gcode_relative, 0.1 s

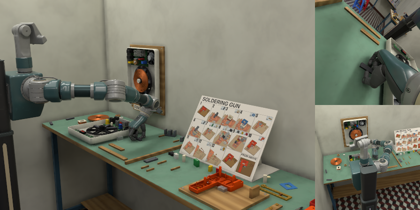R 531 -263 -5, 0 1 -100, -100 4 0, 10, tips 17 30 106, 17 66 107, 6 44 74, -10 40 66, -21 39 60. Base. Camera -513 -1762 605, 60 77 -22, 78 -62 -1

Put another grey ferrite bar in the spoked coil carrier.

G91 G1 X0.0 Y0.0 Z0.0 A0.0 B0.0 C0.0 S6.2
M100 (index) 0.0 -1.0 0.3
